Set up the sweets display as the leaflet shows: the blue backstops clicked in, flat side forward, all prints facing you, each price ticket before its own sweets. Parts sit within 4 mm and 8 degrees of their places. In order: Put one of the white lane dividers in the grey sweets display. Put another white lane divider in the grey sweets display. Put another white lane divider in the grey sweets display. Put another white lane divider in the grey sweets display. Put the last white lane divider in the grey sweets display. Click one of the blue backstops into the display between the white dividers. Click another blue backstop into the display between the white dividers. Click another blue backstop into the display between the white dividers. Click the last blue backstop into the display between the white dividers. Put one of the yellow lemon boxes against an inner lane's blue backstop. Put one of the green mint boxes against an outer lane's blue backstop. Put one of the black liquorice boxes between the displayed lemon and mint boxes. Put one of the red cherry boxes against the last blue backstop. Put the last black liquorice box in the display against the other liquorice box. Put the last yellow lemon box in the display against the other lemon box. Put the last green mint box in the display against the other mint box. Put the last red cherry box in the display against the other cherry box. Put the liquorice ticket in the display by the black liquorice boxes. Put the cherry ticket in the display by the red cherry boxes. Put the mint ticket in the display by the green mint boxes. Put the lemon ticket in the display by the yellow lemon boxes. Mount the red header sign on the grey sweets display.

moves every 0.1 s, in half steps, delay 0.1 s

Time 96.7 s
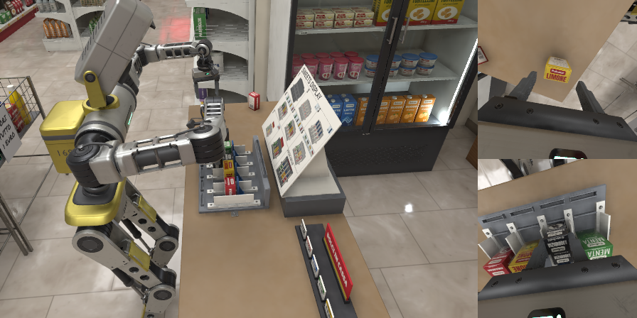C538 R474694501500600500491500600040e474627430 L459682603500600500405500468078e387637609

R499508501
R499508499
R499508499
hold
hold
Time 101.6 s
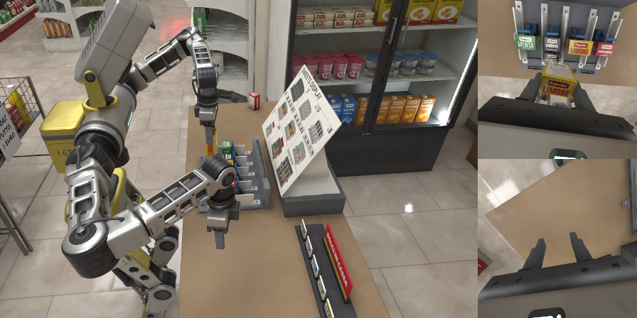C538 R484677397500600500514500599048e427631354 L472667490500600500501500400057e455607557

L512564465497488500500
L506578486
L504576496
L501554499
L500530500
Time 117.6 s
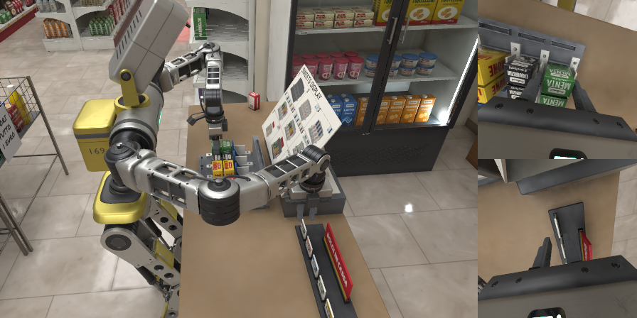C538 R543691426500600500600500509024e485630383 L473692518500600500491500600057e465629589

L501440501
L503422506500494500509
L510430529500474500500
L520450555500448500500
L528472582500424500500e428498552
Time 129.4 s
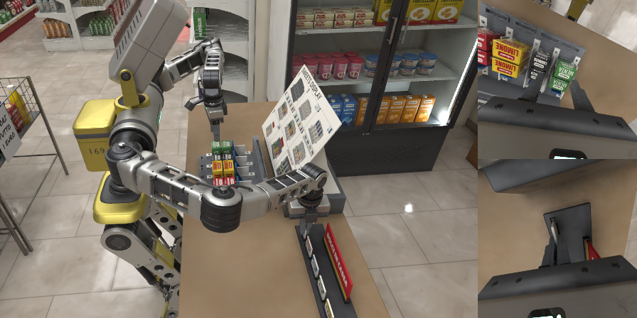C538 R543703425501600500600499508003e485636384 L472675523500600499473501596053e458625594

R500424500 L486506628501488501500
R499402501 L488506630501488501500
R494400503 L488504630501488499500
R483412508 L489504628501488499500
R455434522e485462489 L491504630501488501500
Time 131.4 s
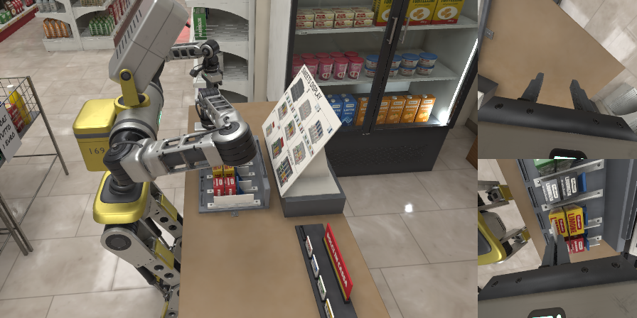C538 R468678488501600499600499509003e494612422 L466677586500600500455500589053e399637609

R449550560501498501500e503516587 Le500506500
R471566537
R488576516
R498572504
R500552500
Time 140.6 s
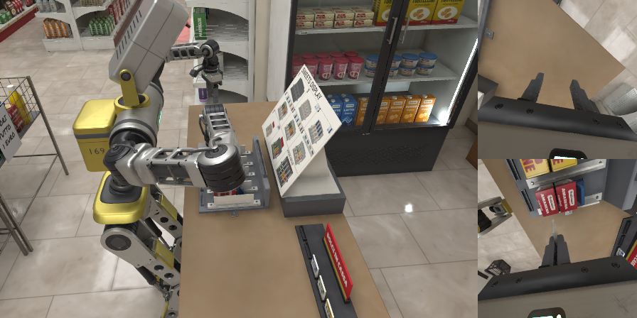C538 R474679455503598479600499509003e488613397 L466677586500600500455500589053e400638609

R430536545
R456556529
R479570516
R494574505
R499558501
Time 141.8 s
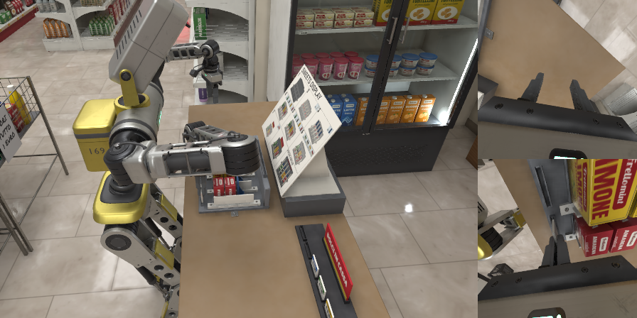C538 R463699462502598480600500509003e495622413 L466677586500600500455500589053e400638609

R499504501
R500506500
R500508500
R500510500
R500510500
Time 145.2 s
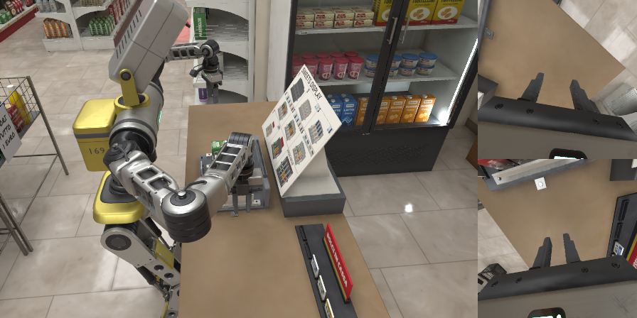C538 R504686421501599489600500509024e466627365 L466677586500600500455500589053e399638609

R591512410506500500500
R592512411504500499500
R594510410504500499500e507502505
R592510408504500499500e515498511
R591510410506500497500
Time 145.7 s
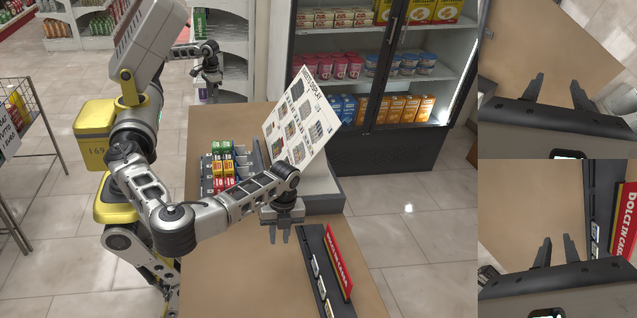C538 R526688398500600495600501508024e465629364 L466677586500600500455500589053e399638609

R586512417504500499500
R577510427504500499500
R561508442
R542506462501500499500
R525504480
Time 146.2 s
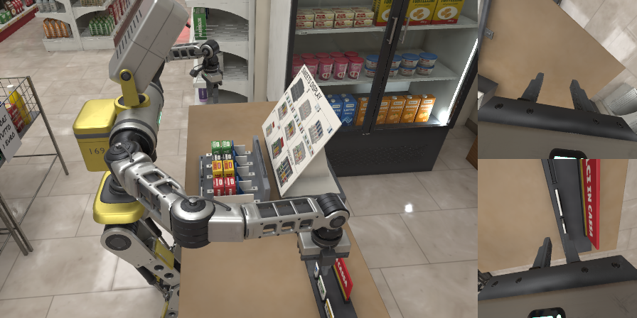C538 R545691378500600500600500508024e474631371 L466677586500600500455500589053e399638609

R512502492
hold
hold
hold
hold
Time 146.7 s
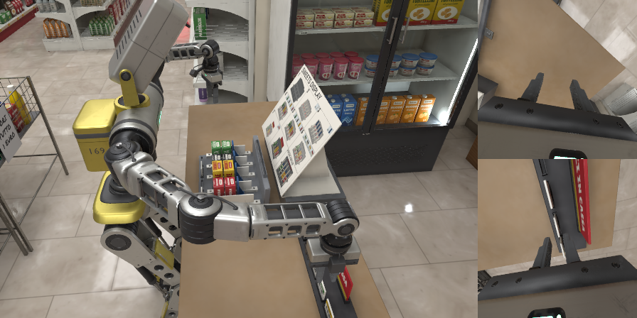C538 R547691376500600500600500508024e475631372 L466677586500600500455500589053e399638609

R501514501
R501530501
R501550499
R501560499
R500550500
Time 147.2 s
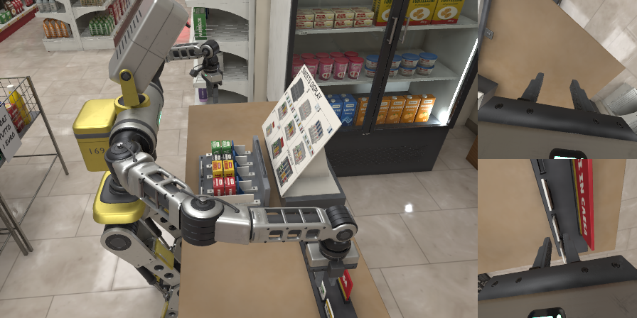C538 R548701376500600500600500508024e476635373 L466677586500600500455500589053e399638609

R499530501500500500476
R500512500
hold
R500502500
hold
hold
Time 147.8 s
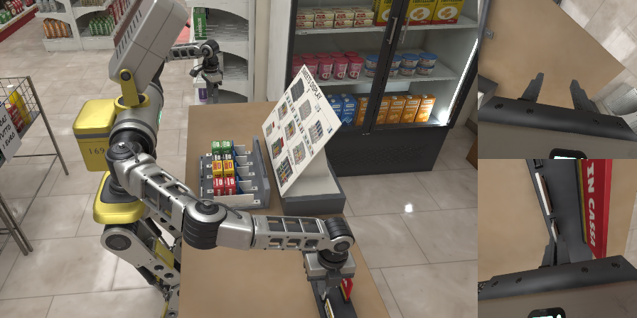C538 R548705376500600500600500508003e477637373 L466677586500600500455500589053e399638609

R500500500
R500486500
R497468503
R481448520
R461440540
R440450562e459468467
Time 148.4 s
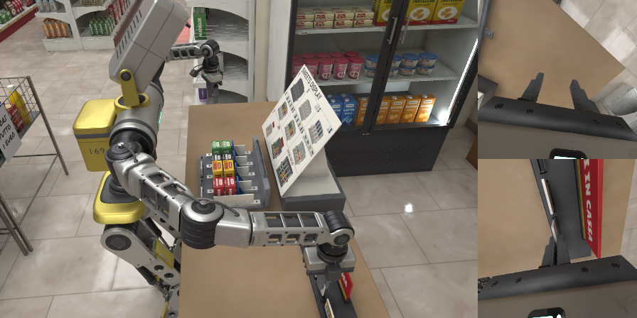C538 R545696379500600500600500508003e472633369 L466677586500600500455500589053e399638609

R424464580e456478467
R416474589e462490473
R415480591
R416486592
R419484595
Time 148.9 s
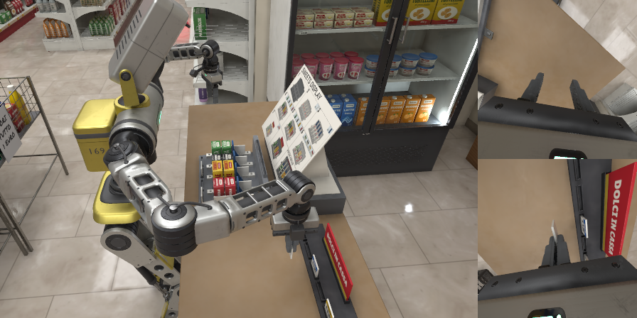C538 R524688402501600499600499508003e463629363 L466677586500600500455500589053e400638609

R423484597
R426484600
R428484603e533476527
R431484606
R434482606
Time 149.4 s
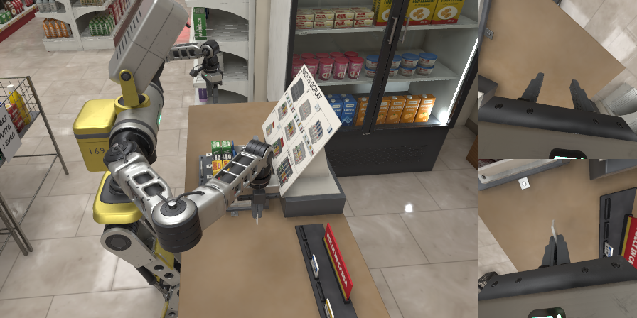C538 R501683432501600499600499508003e469624368 L466677586500600500455500589053e400638609

R438482607
R441482610
R442484612e562464590
R442482612e557460602
R442482612e550464612
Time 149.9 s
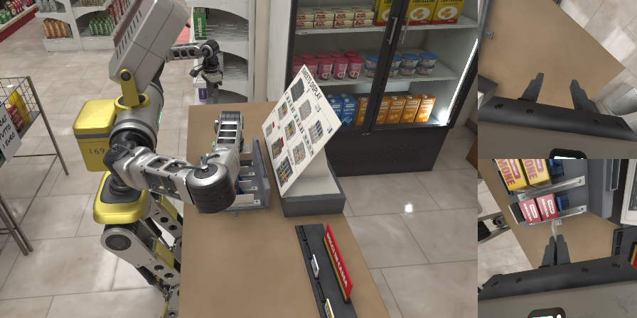C538 R486679459500600499600500508003e486615390 L466677586500600500455500589053e400638609

R445482612e539468618
R445482612501498501500
R443482613
R445484612
R445488612
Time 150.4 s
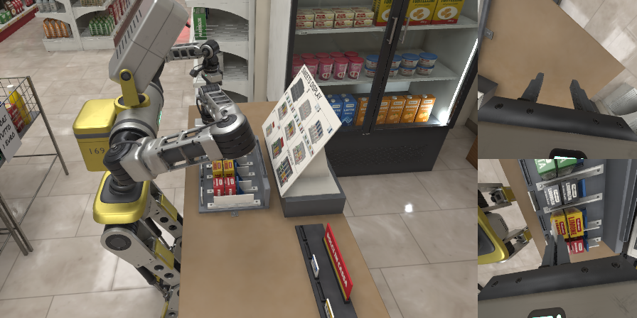C538 R469673492500600499600500509003e492608425 L466677586500600500455500589053e400638609

R446496608
R453512591
R464532570
R482564540
R495586515e503532527
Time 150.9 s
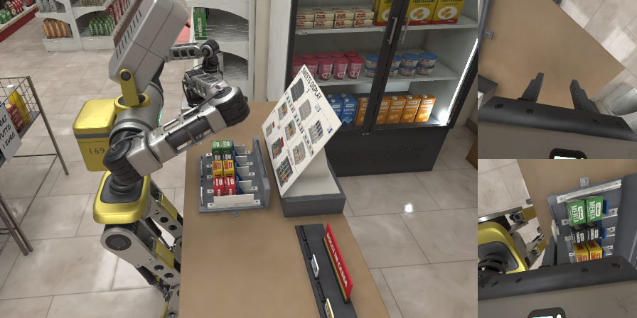C538 R458678513500600499600500509003e489611450 L466677586500600500455500589053e399638609

R500590503
R500582500
R500558500
R501534501
R501516501
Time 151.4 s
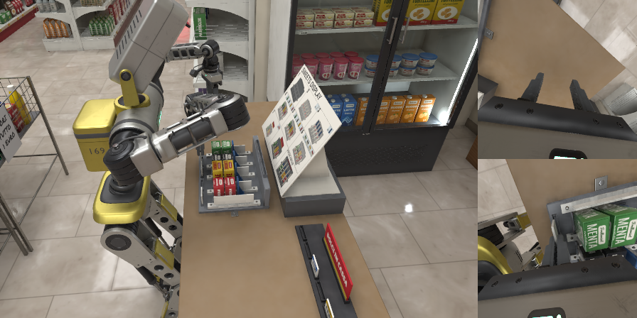C538 R458699514500600500600500509003e490619454 L466677586500600500455500589053e399638609

hold
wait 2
R501500499
R501502499
R501504499
R501508499
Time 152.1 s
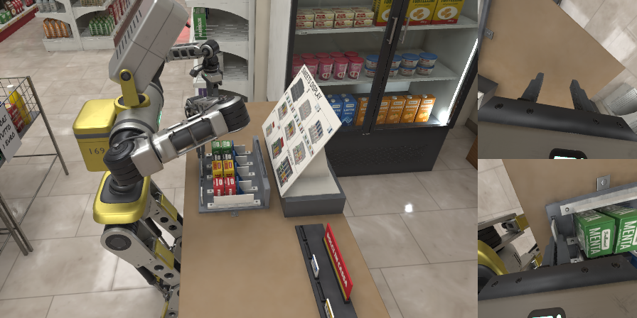C538 R458700514500600500600500509003e490619454 L466677586500600500455500589053e399638609

R500510500
R500508500
R500508500
R500510500
R499510499
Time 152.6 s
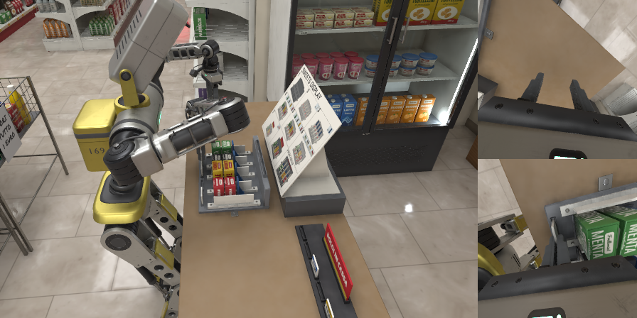C538 R459702514500600500600500509003e490620455 L466677586500600500455500589053e399638609

R499508499
R501506499
R501504499
hold
hold
R500500500
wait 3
R500500500500500500513
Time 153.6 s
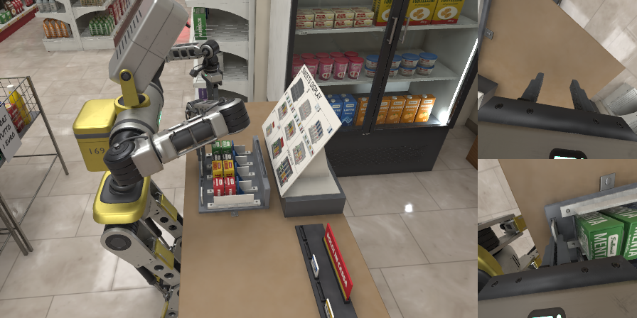C538 R458703514500600500600500509003e490621455 L466677586500600500455500589053e399638609

hold
hold
hold
R500494500
R501482499
R501460499
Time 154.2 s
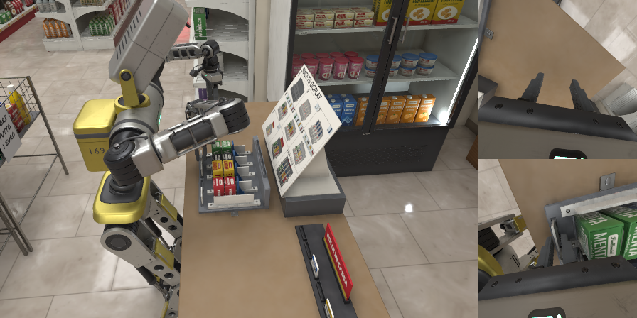C538 R459702514500600500600500509016e490620454 L466677586500600500455500589053e399638609

R500428500
R502410496500500500508
R506414489
R517432471
R536454441
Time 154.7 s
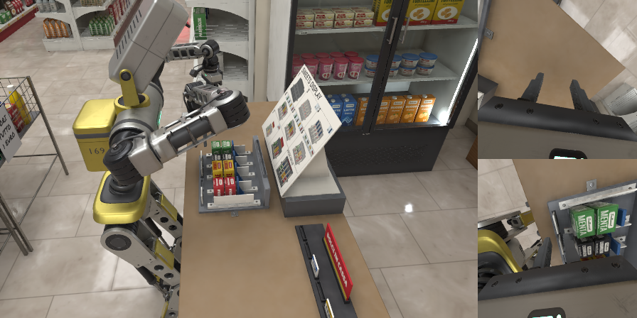C538 R460681511500600500600500509024e490610446 L466677586500600500455500589053e399638609

R552476415
R560494400
R562506396
R562510396
R563512394499500499500e485514382
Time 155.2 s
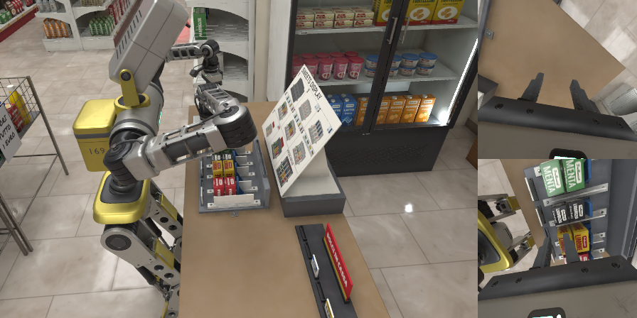C538 R475678487500600501600500509024e493612414 L466677586500600500455500589053e399638609

R563512394
R563510394
R563510394
R565512396
R565512396e448520418
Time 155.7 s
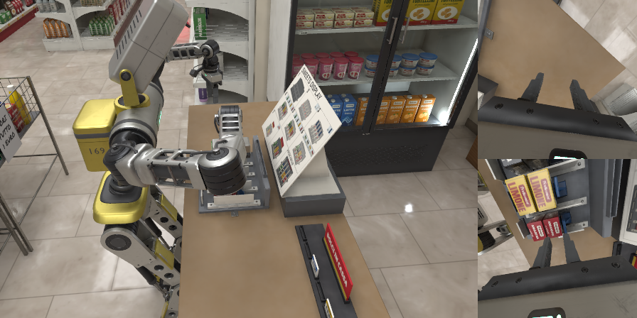C538 R492681458500600501600500509024e482619383 L466677586500600500455500589053e399638609

R563510394
R565510396
R565512396
R565510396
R563510394
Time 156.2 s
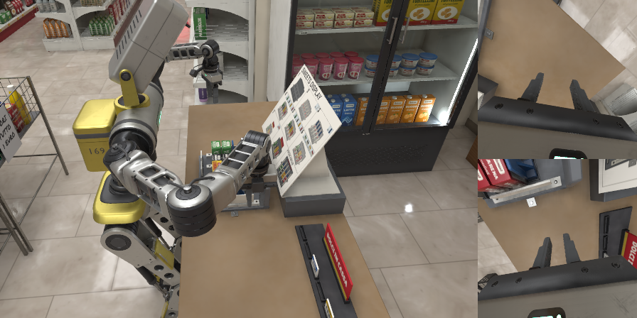C538 R510684428500600501600500509024e468625367 L466677586500600500455500589053e399638609

R563512394
R565512396e482506486
R565510396
R565510396
R563510397
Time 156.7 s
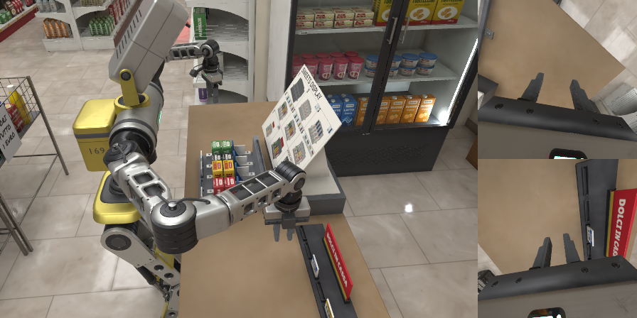C538 R527687399500600501600500509024e464628364 L466677586500600500455500589053e399638609

R565510399
R565510399
R562510404
R555508418
R544506436
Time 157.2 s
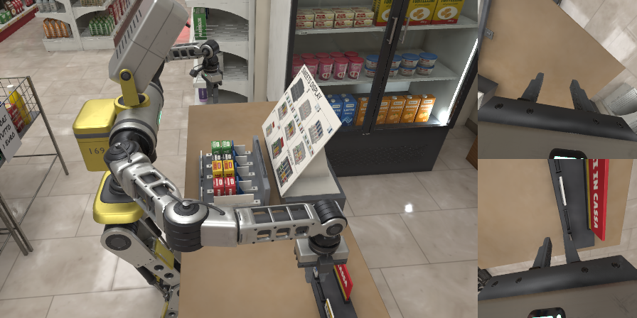C538 R543691371500600501600500509024e473631370 L466677586500600500455500589053e399638609

R532504461
R518502481
R509500495
hold
hold
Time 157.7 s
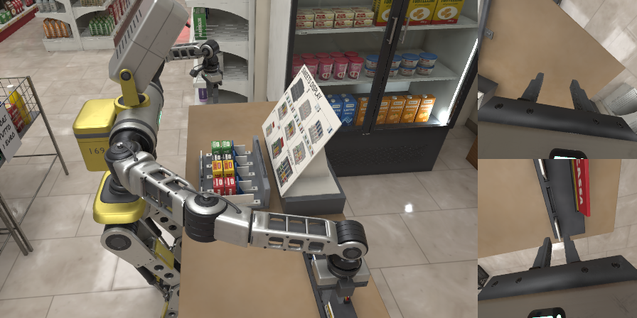C538 R549691362500600500600500509024e478633375 L466677586500600500455500589053e399638609

hold
hold
R500514500500502500500
R500530500
R500550500
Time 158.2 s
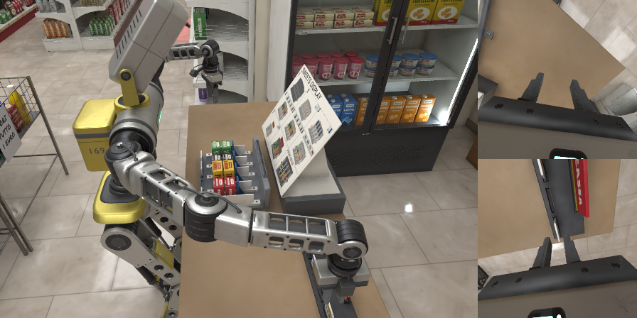C538 R549693362500600500600500508024e478634375 L466677586500600500455500589053e399638609

R500558500
R500548500500502500500
R500530500500502500476
R500514500
hold
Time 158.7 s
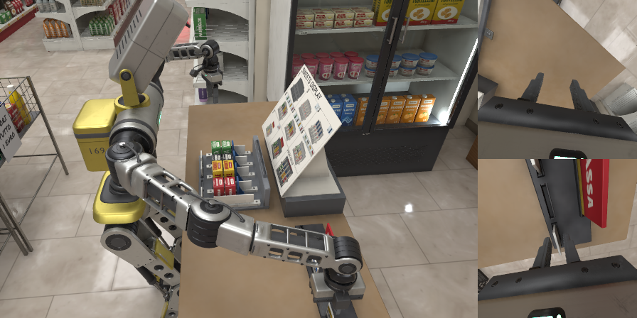C538 R549705362500600500600500507003e479639376 L466677586500600500455500589053e399638609

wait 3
R501500501
R500484500
R496464501
R474446507e468464467
R450442513 L500500500
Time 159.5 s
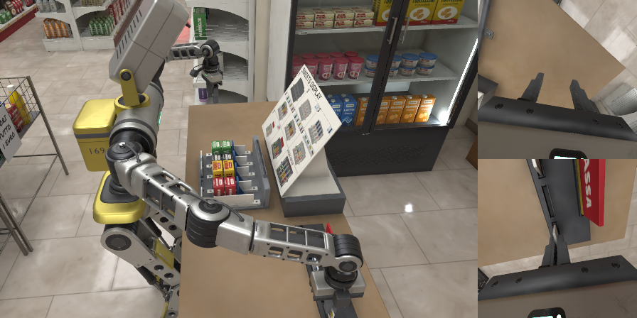C538 R548700363500600500600500508003e475634372 L466677586500600500455500589053e399638609

R425458524
R408478535
R402488553
R404488573
R412488590
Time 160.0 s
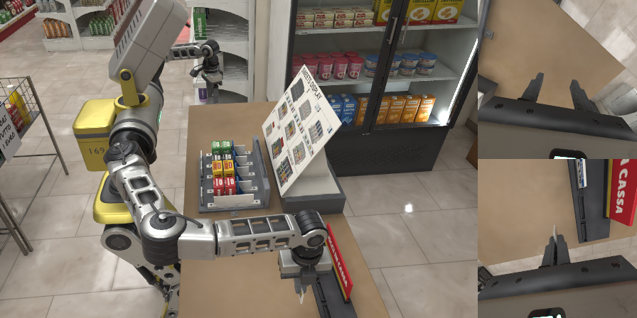C538 R523691376501600500600499508003e453632357 L466677586500600500455500589053e399638609

R420486602
R427486607
R432486610501498501500
R436486611e519486509
R438486613e533478516
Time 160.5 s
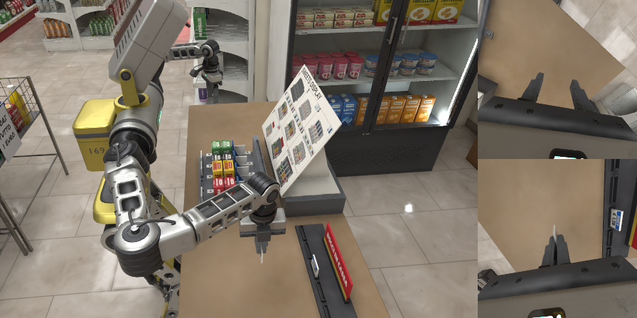C538 R503687405501600500600499509003e450631356 L466677586500600500455500589053e399638609

R439486614
R437486616
R437486616
R439486614e580458562
R439486614
